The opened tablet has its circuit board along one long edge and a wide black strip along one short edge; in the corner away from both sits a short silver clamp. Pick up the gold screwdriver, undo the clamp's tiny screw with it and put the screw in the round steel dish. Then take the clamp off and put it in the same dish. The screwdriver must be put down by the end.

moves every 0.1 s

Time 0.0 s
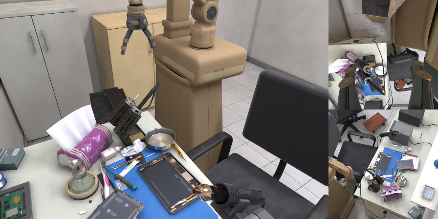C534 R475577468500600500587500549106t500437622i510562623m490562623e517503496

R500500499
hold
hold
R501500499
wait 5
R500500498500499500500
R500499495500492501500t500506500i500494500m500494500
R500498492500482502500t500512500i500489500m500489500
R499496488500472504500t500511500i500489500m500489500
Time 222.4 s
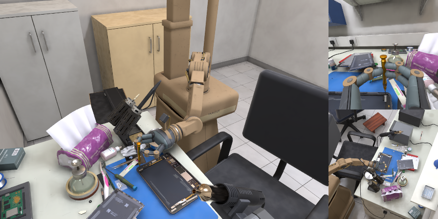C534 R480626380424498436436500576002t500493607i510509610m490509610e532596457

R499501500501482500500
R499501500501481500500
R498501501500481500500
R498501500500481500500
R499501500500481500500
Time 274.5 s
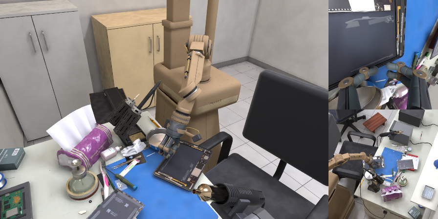C534 R502642391469587462452451427015t500483610i510512609m490512609e530572460

R511489505508491497500t500502499
R512494510510488496500t500503499
R513498515511486495500
R512500518512485495500
R512501519513485495500
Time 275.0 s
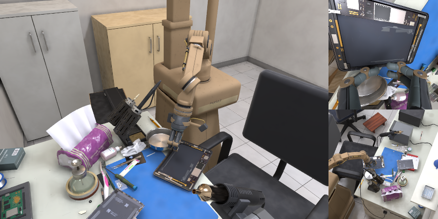C534 R509639399484595474470470409012t500486608i510513609m490513609e530568462

R512501518513485495500
R512501518513485495500
R512501519513486495500
R512501518512486495500
R509503516510489496500
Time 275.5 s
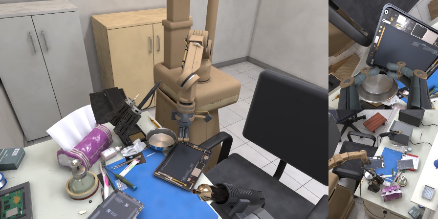C534 R516640409497600493495493400012t500486608i510513609m490513609e530568462

R505505513507492497500
R501507512505495498500
R499508511504497499500
R500505506
hold
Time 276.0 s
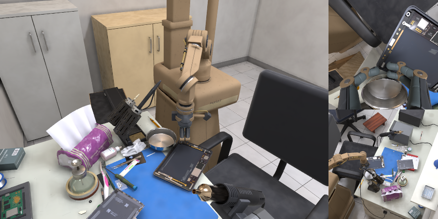C534 R517643414500600500502500400012t500486608i510513609m490513609e529568462

R500500500
hold
R500501500
R500503500
R499505500
R499506501
R498506501
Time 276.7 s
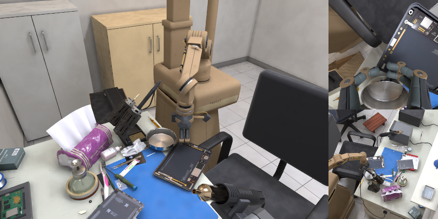C534 R517645414500600500502500400012t500486608i510513609m490513609e529568462

R498505501
R498504501
hold
hold
hold
R499501500
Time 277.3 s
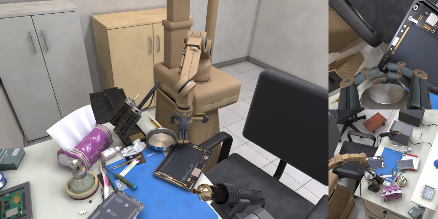C534 R516646415500600500502500400012t500486608i510513609m490513609e529569462

R499502500
R499502500
R499502499
hold
R500501500
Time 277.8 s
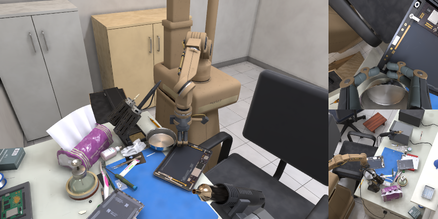C534 R515647415500600500502500400012t500486608i510513609m490513609e528570462

hold
hold
R500501500
hold
R500501500
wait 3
R500501499
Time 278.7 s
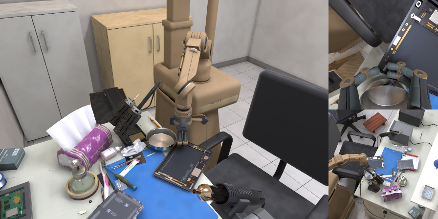C534 R515648415500600500502500400012t500486608i510513609m490513609e528570462

hold
R500501500
hold
hold
hold
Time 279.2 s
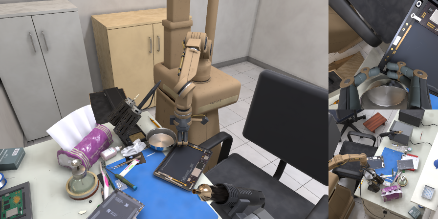C534 R515648415500600500502500400012t500486608i510513609m490513609e528570462

R500501499
hold
hold
R500502499
hold
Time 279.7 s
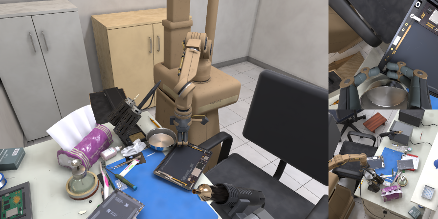C534 R515648415500600500502500400012t500486608i510513609m490513609e528570462

hold
R500500500
R500499499
R500499499
R500499498
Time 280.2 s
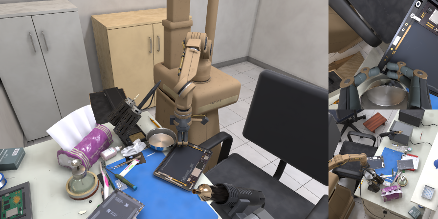C534 R515648415500600500502500400012t500486608i510513609m490513609e528570462

R500500498
R500501499
hold
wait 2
R500500500501500500500
R500500500503500500500
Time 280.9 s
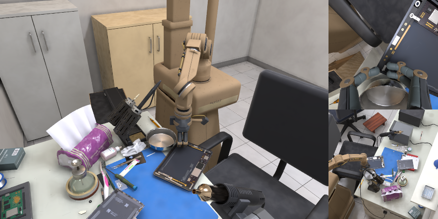C534 R515648415500600502502502400012t500486608i510513609m490513609e528570462

R500500499505500500500
R500500499506500500500
R500501500505500500500
R500501500504500500500
hold
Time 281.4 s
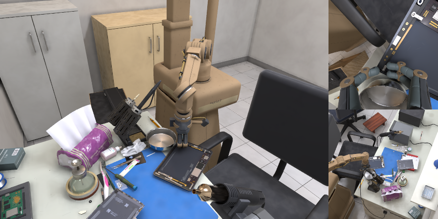C534 R515648415500599510502510401012t500486608i510513609m490513609e528578459

R500501499
hold
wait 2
R501501500
hold
hold
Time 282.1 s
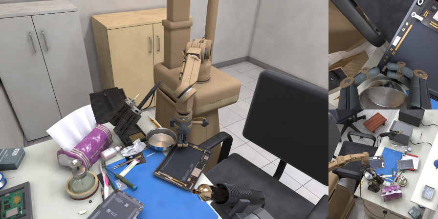C534 R515648415500599510502510401012t500486608i510513609m490513609e528578459

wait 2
Rt500502500i500497500m500497500
Rt500504500i500495500m500495500
Rt500504500m500495500
Rt500504500i500495500m500495500
Rt500503500i500495500m500495500
Rt500503500m500495500
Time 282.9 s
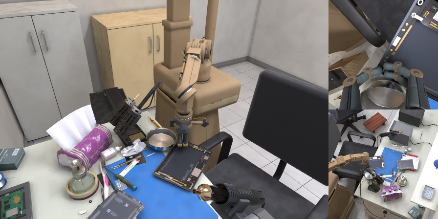C534 R516648415500599510502510401001t500491608i510506609m490507610e528578459

Rt500504500i500496500
Rt500504500
Rt500500499i500500499m500499499
Ri500500499m500498498
Rt500501498i500498499m500496498
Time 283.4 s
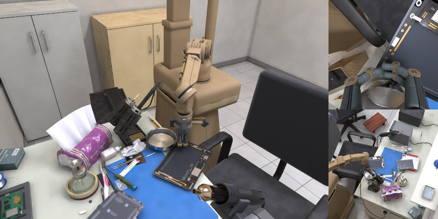C534 R516648415500599510502510401000t500493608i510504608m490504609e528578459

Rt500502499m500497499
hold
hold
hold
hold
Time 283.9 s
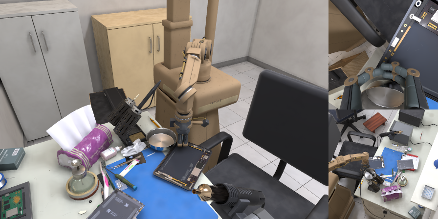C534 R516648415500599510502510401000t500493608i510502608m490504609e528578459

hold
hold
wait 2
R500499500
hold
R500499500
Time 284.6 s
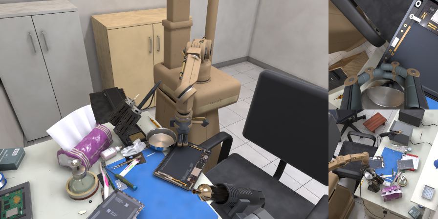C534 R516648415500599510502510401000t500493608i510502608m490504609e528578459

R500498500
R500498499
R500498499
R500497500
R500497500
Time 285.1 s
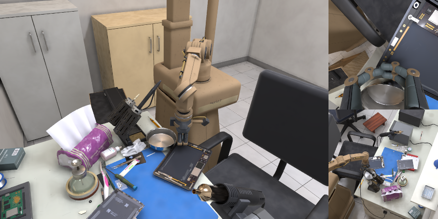C534 R516647415500599510502510401000t500494608i510502608m490503609e528577459

hold
hold
hold
R500494500
R501488500
R500487500
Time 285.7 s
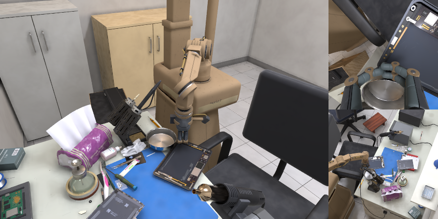C534 R516644415500599510501510401000t500494608i510502608m490503609e529576459

R499488499
R497490498
R495493498
R496497499
hold
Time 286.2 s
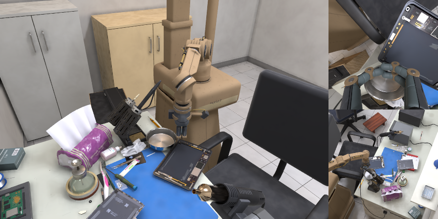C534 R514639414500599510502510401000t500494608i510502608m490503609e528576459

R500500500
hold
R499500500500500501500
R493498500499501504500
R487496500497502507500
R485496500496502508500
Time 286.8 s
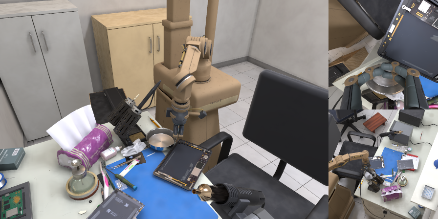C534 R510638414493599507499507400000t500494608i510502608m490503609e528573460

R484497500497502509500
R483500499497502509500
R483503499497502509500
R484504499496502509500
R485505500496502508500
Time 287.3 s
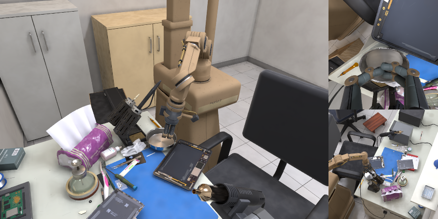C534 R501639414477597501494500400000t500494608i510503608m490503609e528569462

R489507500498502505500
R494508499499501503500
R497508499
R498509500
R499509500
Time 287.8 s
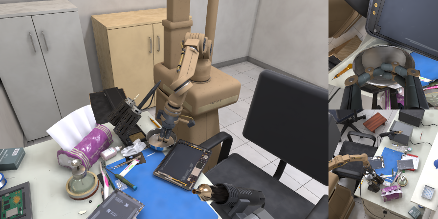C534 R498644414473596500493498400000t500494608i510503608m490502609e527570462

R499508499
R500505499
R500502500
hold
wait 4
R500501500i500501500
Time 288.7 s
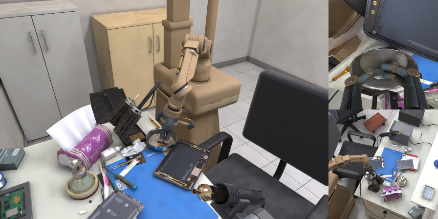C534 R497645414473596500493498400000t500494608i510503608m490502609e527572461

Rt500496500i500505501m500505500
Rt500492501i500510501m500510500
Rt500491501i500510500m500511500
Ri500507500
Rt500498500
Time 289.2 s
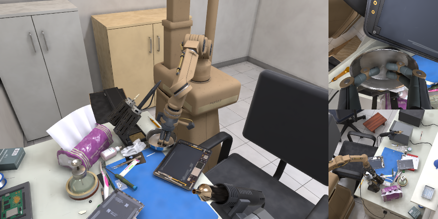C534 R497646414473596500493498400012t500486609i510512609m490512609e527572461

hold
hold
hold
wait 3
R503491499
R505481499499499499500t500497500i500503500m500502500
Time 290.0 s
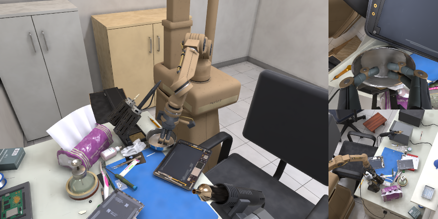C534 R498643414473596500493498400014t500486608i510513609m490514609e527571462

R508477501498499499500t500495500i500505500m500505500
R512478502497498499500i500505500
R522488503492496498500
R530500506488494496500
R531508508486494495500
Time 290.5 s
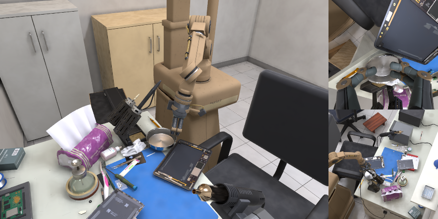C534 R509637416478596483501483401023t500481608i510519609m490519609e532557469

R528512507487494495500
R519517504492496497500
R509520501496498498500
R503520499
R500518499499499499500
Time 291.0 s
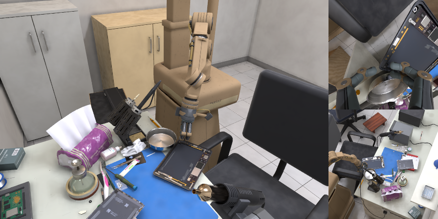C534 R516646417483594471505472404023t500481608i510519609m490519609e534555471

R499511499
hold
R500500500
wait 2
R500500498
R499500496
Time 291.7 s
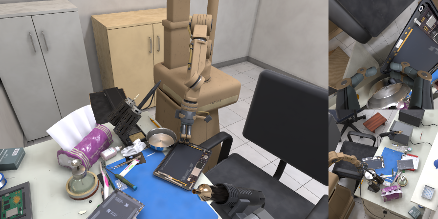C534 R516648417483594471505471404023t500481608i510519609m490519609e533556469

R499501494
R499500493
R499500491
R498500489
R498500486
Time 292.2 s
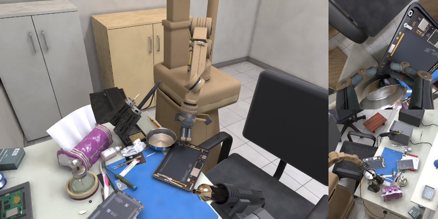C534 R516648412483594471505471404024t500480609i510519609m490519609e533559467

R497500485
R497499485
R498499485
R498500485t500500499
R498500485
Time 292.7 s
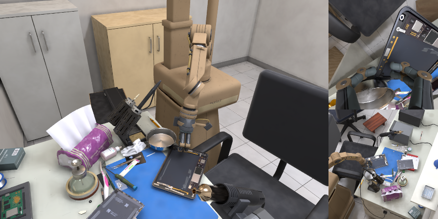C534 R514648404483594471505471404024t500480608i510519609m490519609e532564464

R498500485
R498500485
R498500486
R499500488t500501501
R499501490
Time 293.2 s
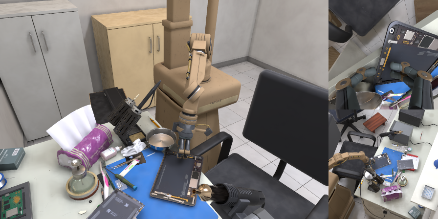C534 R513648397483594471505471404024t500480608i510519609m490519609e532571460

R499500492
R500500494
R500501495
hold
Rt500500499
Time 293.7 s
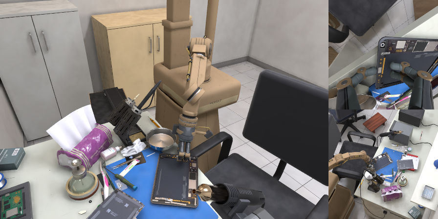C534 R513648394483594471505471404024t500480609i510519609m490519609e532574459

hold
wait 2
R500491501498502499500
R503483501496503497500i500497500m500497500
R511485494493505495500t500501500i500499500m500499500
R520491484492507494500t500502500i500498500m500499500
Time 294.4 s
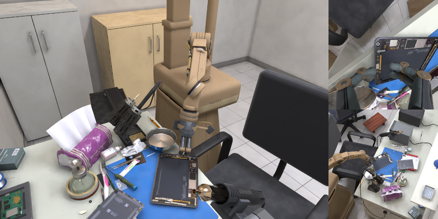C534 R515642393486593465499465406023t500480608i510517609m490517609e533569461

R527496477491507493500t500505500i500496500m500496500
R529498475490508492500t500500501i500499500m500499500
R530498474490508492500t500501499i500499499m500498499
R531499473490508493500t500501500i500499500m500498500
R530499474490507493500t500501500i500499500m500499500
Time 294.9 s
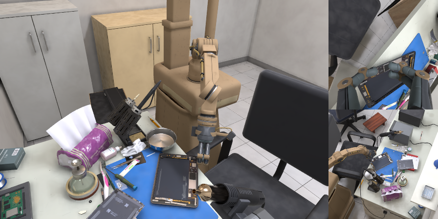C534 R532641380491587452480451415018t500483608i510515609m490515609e539576458

R527500476490506493500t500501500i500498500m500499500
R520503482493505495500t500502500i500499500m500499500
R511506489496503497500
R505505495498501498500i500499500m500499500
hold
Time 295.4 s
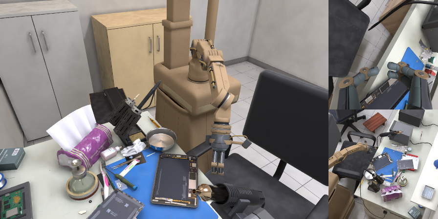C534 R541642372494582443469444423014t500485608i510514609m490514609e543584456

Ri500500501
hold
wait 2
R499500499
hold
hold
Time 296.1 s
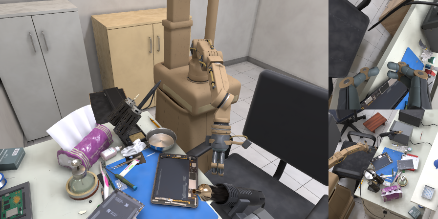C534 R541642371494582443469444423014t500485608i510514610m490513609e543585456

hold
R496502504501497503500
R493503509502493506500
R491503512502490509500
R491503514503489510500
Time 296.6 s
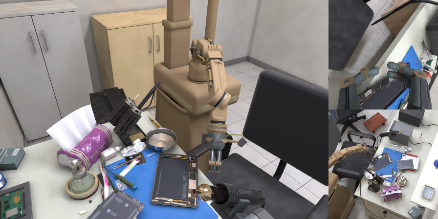C534 R538644375492583444484444419014t500485608i510514610m490513609e542579457

R491503514503490509500
R490504512503491508500
R489504509502494505500
R489504507
hold
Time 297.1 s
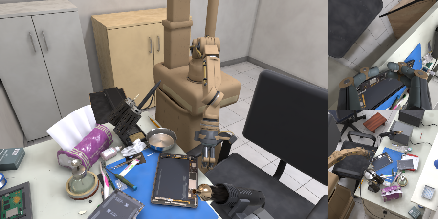C534 R532645381490583446499445416014t500485608i510514610m490513609e540573459

R498501501
hold
hold
R498500500
R497500501
R495500502
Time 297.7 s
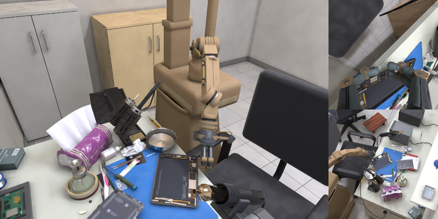C534 R531646381490584446499446416014t500485608i510514610m490513609e539573459

R493500502
R492500503500498501500
R491500504501496502500
R489500504501495504500
R489500504501494504500
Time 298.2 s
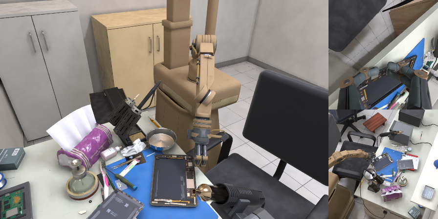C534 R527646383490584446505446416014t500485608i510514610m490513609e537571460

R489500504502493504500
R488501504502493504500
R488501503502493504500
R487501503502493505500
R487501502501493505500
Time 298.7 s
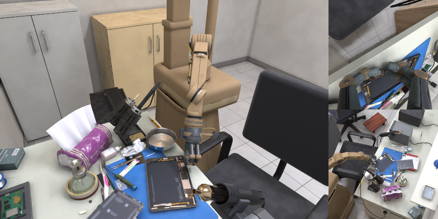C534 R520646385491585447520450416014t500485608i510514610m490513609e533571460

R488501502501493504500
R489501501501494504500
R489500500501495503500
R491500500501496503500
R493501500501496502500t500500501
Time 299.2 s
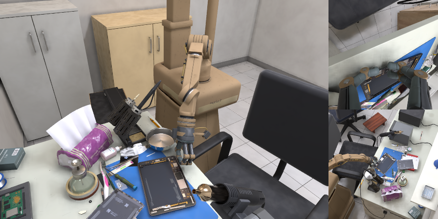C534 R514646386491585448534454418014t500485608i510514610m490513609e530572461

R495500500501497502500
R496500500
R498500500500499501500
hold
hold
